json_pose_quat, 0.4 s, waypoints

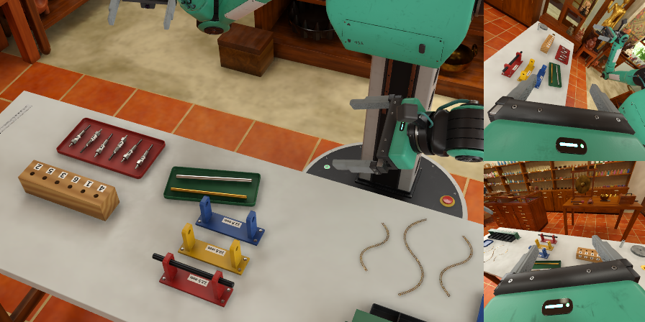R 414 -490 339, 93 31 -21, 34 -94 10, 110. L 574 36 329, -6 -92 -39, -94 -8 32, 110. Camera 1325 235 1089, -60 -33 -73, -42 90 -7
{"right": {"position": [0.414, -0.490, 0.339], "rotation": [0.070, -0.761, -0.164, -0.624], "gripper": 0.110}, "left": {"position": [0.574, 0.036, 0.329], "rotation": [0.464, 0.669, -0.497, 0.300], "gripper": 0.110}}

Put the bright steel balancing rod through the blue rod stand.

{"left": {"position": [0.545, -0.049, 0.252], "rotation": [0.376, 0.703, -0.523, 0.301], "gripper": 0.079}}
